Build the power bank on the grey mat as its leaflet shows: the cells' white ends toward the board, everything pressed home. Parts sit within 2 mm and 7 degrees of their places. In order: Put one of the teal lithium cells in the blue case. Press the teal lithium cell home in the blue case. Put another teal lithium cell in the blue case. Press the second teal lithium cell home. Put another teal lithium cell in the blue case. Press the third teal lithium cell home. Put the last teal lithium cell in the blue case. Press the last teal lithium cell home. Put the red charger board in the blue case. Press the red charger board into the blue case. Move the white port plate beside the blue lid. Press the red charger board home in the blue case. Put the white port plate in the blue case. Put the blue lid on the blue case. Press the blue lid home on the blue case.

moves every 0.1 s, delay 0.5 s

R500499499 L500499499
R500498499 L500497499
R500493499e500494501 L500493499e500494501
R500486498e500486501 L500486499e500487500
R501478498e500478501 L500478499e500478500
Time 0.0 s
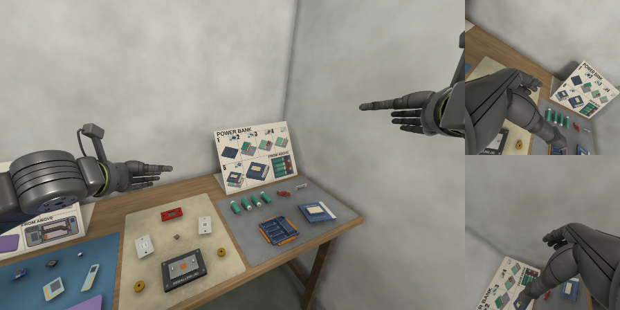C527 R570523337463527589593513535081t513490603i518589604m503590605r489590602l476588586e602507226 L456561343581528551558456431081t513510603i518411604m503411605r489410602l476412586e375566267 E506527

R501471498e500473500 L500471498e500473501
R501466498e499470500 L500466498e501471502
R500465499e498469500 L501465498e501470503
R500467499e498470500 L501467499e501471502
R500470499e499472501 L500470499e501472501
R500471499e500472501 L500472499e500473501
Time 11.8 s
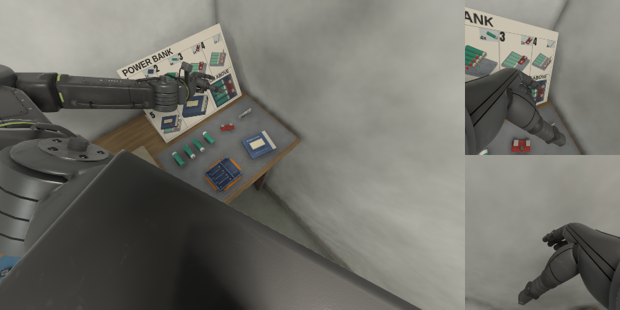C563 R560509323459527587591513539081t513490603i518589604m503590605r489590602l476588586e598493213 L482613365584546528541479411056t513507604i513414605m505463563r491466555l483467550e392561304 E528563

L461545458499493511500e488520462
L462543455499493512500e489523455
L462540452499493513500e489524446
L461537450498493514500e491525437
L461533449498493515500e494523429
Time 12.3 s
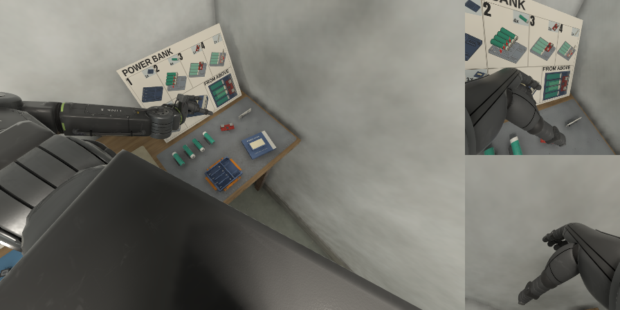C563 R560509323459527587591513539081t513490603i518589604m503590605r489590602l476588586e597492213 L470630356577554534549485414056t513507604i513414605m505463563r491466555l483467550e387570294 E528563

L462528449497493515500e498519425
L468522455497494513500e502514431
L475516463497496511500e505510442
L484510476
L491505487499499504500
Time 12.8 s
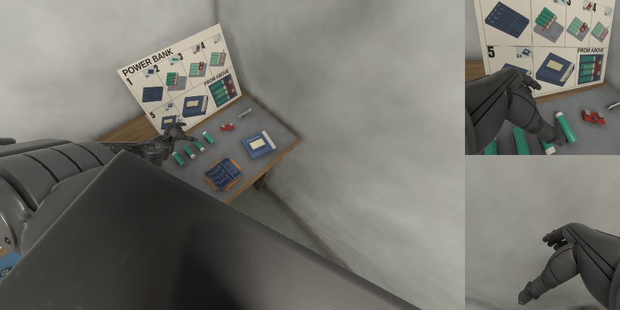C563 R560509323459527587591513539081t513490603i518589604m503590605r489590602l476588586e598493213 L455647339564566540559492419056t513507604i513414605m505463563r491466555l483467550e383579273 E528563

L496502494500499502500
hold
L500500499
hold
hold
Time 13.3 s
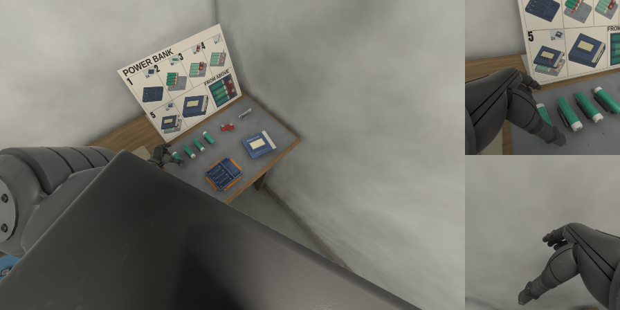C563 R560509323459527587591513539081t513490603i518589604m503590605r489590602l476588586e598493214 L443655325550576541564499423056t513507604i513414605m505463563r491466555l483467550e384582253 E528563

L501507500e505509493
L502517501500499500500e512520486
L503523501e516525484
L502524499e515522488
L502517498
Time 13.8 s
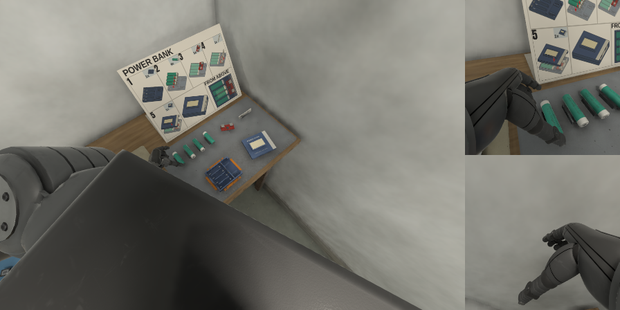C563 R560509323459527587591513539081t513490603i518589604m503590605r489590602l476588586e598492214 L443655324549577541564500424056t513507604i513414605m505463563r491466555l483467550e384583252 E528563

L500510499
hold
L500501499
hold
hold
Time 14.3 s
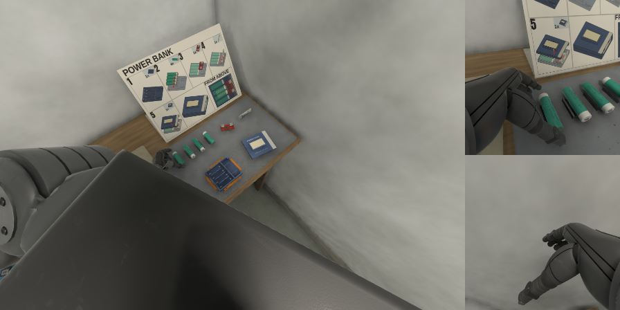C563 R560509323459527587591513539081t513490603i518589604m503590605r489590602l476588586e598492214 L443663325549577542565500424056t513507604i513414605m505463563r491466555l483467550e389590248 E528563

hold
hold
L500499499
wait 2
L500499499t500494500i500506500
Lt500488500i500511500
Lt500495501i500505501m500500499
Lt500499500i500501500
Lt500497500i500504500
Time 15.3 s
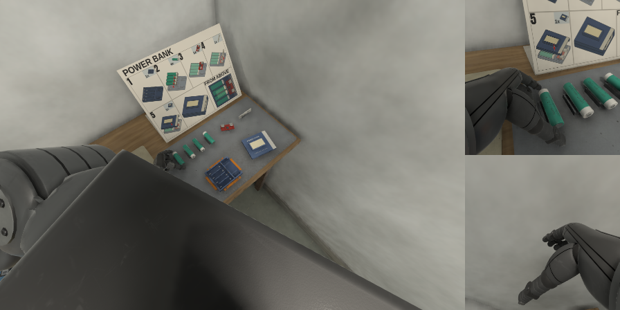C563 R560509323459527587591513539081t513490603i518589604m503590605r489590602l476588586e598492214 L443664325549577542565500424056t513507604i513415605m505463563r491466555l483467550e389591247 E528563

Lt500486500i500514500m500500499r500500499l500500499
Lt501478499i501521499m500500497r500500497l500500498
Lt501475498i501524498
L500497499501501501500m500500497l501500498
L501491499503503504500i502524498m500500497r500500498l501500498
L503484498505507509500r500500498
L509478497510513516500m500500497r500500498l500500498e494492503
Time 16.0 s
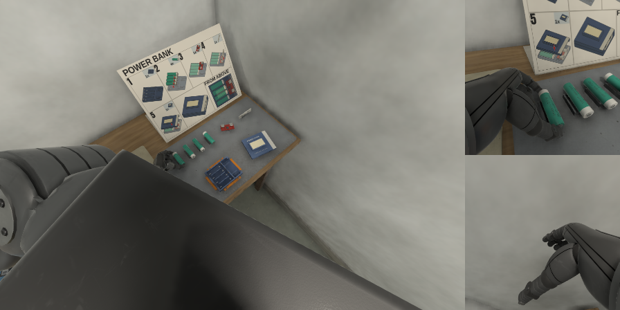C563 R560509323459527587591513539081t513490603i518589604m503590605r489590602l476588586e598492214 L443664325549577542565500424041t513498605i513425605m505463561r491467554l482467549e389591247 E528563

L515477495513519523500e495494505
L521478493515522529500m500500498r500500498l500500498e498499507
L527481492515522532500m500500498r500499498e502505508
L530484491515522534500
L533488490513522535500
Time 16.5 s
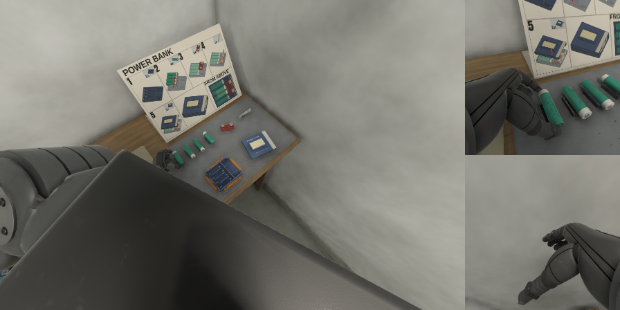C563 R560509323459527587591513539081t513490603i518589604m503590605r489590602l476588586e598492214 L444660324545578542560508420040t512497605i513425606m505463557r492467551l483467546e388589247 E528563

L534491490511521536500m500499499r500499499l500499499
L535493490508521537500
L535495490505520538500e513520514
L535497490502521538500
L535499490499521538500t502476498r500499499l500499499
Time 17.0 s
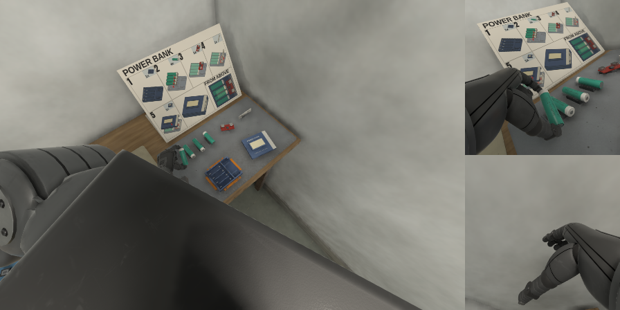C563 R560509323459527587591513539081t513490603i518589604m503590605r489590602l476588586e598492214 L453653322523585548523543413040t512497605i513425606m505463554r492466549l482467544e389591250 E528563

L535502490496521538500
L534504491494522538500
L533506491491522537500e525526511
L530509491490523536500e527526505
L526511492490522532500e527524499
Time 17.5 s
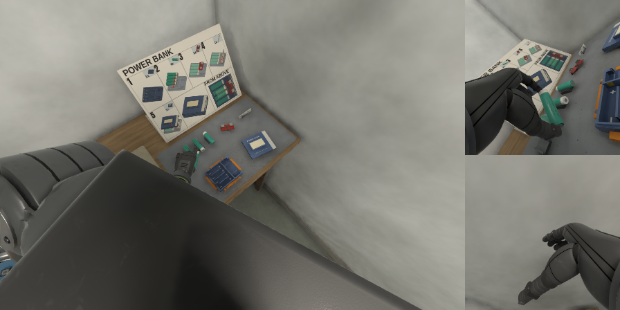C563 R560509323459527587591513539081t513490603i518589604m503590605r489590602l476588586e597492214 L466652318493585552474549417040t512497605i513425606m505462553r492465548l482466543e394599255 E528563

L519512494491520526500e522518499
L512511496493515519500e516512498
L506508498495509511500
hold
hold
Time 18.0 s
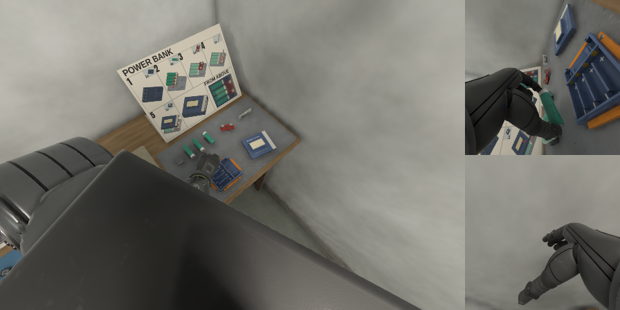C563 R560509323459527587591513539081t513490603i518589604m503590605r489590602l476588586e597492214 L477654315466580550433517427040t513497605i513425606m505462553r492464547l482465543e404609258 E528563

hold
hold
L500504499
L501509499501499500500
L501512499
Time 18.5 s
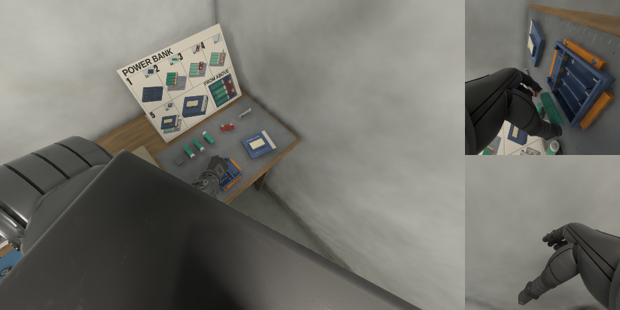C563 R560509323459527587591513539081t513490603i518589604m503590605r489590602l476588586e597492214 L480657314459577549423500436040t513497605i513425606m505462553r492464547l482465543e409612258 E528563

L501511499
L500507499
L500504499
hold
hold
hold
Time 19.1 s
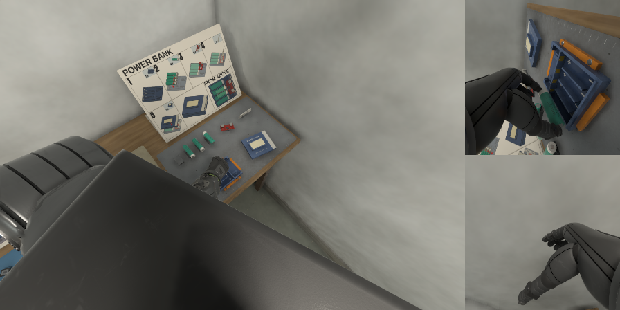C563 R560509323459527587591513539081t513490603i518589604m503590605r489590602l476588586e597492214 L481660314459576550423500436040t513497605i513425606m505462553r492464547l482465543e410613257 E528563

Lt501488500i500512500
Lt501500500i500501500
Lt500501500i500499500
Lt500501500i500498500
Lt499502500i500498500
Lt500502500i500498500
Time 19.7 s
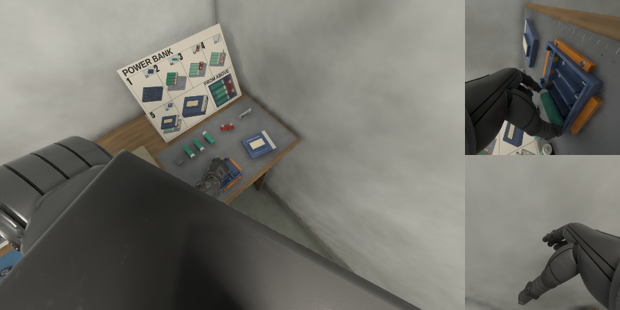C563 R560509323459527587591513539081t513490603i518589604m503590605r489590602l476588586e597492214 L481661314459576550423500436041t513497605i513425606m505462553r492464547l482465543e410613257 E528563

Lt500507500i500493500m500501503r500500502l500501503
Li500493500m500501506r500501503
Lm500501506r500503504l501502505
Lm500500505r500501505l500501502
Lm500500504
Ll500500501
L499496499r500500502
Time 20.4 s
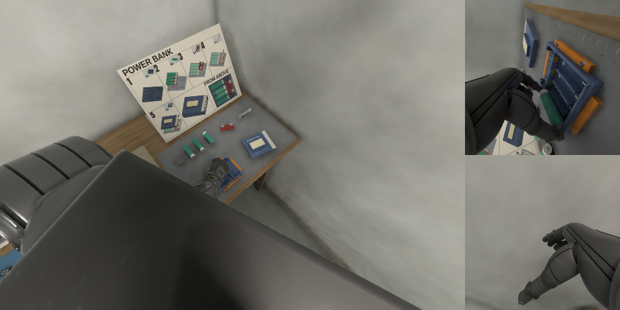C563 R560509323459527587591513539081t513490603i518589604m503590605r489590602l476588586e597492214 L481661314459576550423500436053t513505605i513416605m505463556r492465549l481466545e410613257 E528563

L499489499
L493486494l501500501
L482488484r500500501l500500501
L475494478l500500501
L475499477l500500502
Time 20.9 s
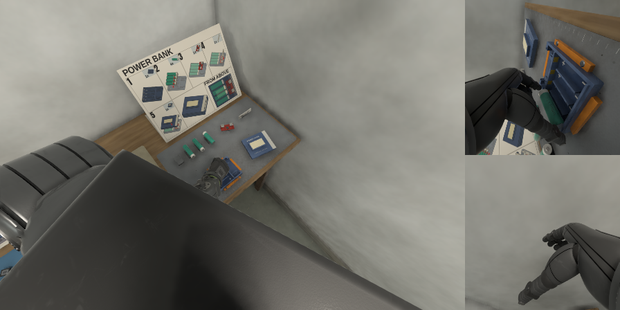C563 R560509323459527587591513539081t513490603i518589604m503590605r489590602l476588586e597492214 L481661314459576550423500436055t513506604i513415605m505463562r492466554l482467548e410613257 E528563

L481504483
L489509490
L495513495
L499516498
L500515499
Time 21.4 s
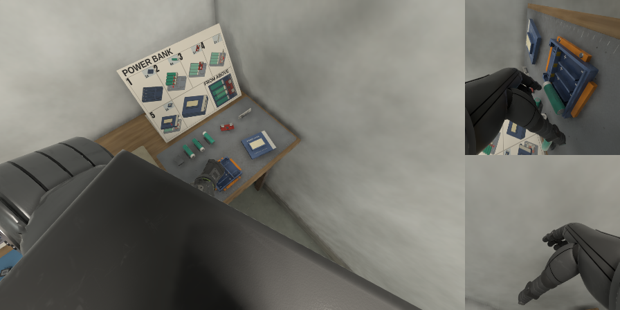C563 R560509323459527587591513539081t513490603i518589604m503590605r489590602l476588586e597492214 L475658309459576550423500436055t513506605i513415605m505463562r492466555l482467549e404608254 E528563

hold
hold
L499505500i506501501
hold
Li507502502
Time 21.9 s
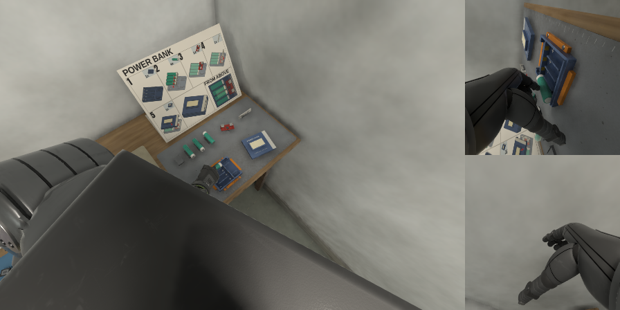C563 R560509323459527587591513539081t513490603i518589604m503590605r489590602l476588586e597493214 L473662307459576550423501436055t513506605i509414604m505463562r492466556l482467550e402607252 E528563

Li508502502
L499500500
L499493500i509503502
L498487501498506501500i510503502
L496482503499514501500e477480524
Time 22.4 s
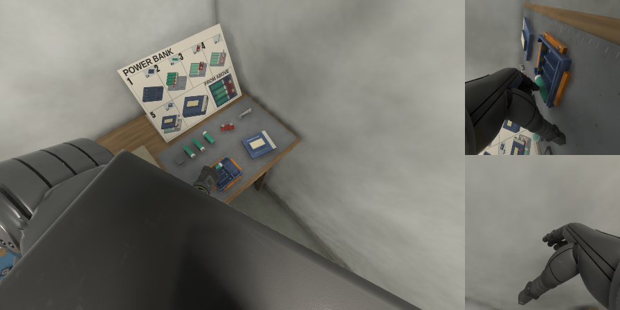C563 R560509323459527587591513539081t513490603i518589604m503590605r489590602l476588586e597493214 L473662307460576551424503436055t513506605i509414604m505463562r492466556l482467550e403607252 E528563

L492481507499524501500
L487481513500532501500i498499500
L482484518500537501500i495498499
L480487522500539500500i495498499
L479490524500540500500t500501500
L479493525500540500500i498499499
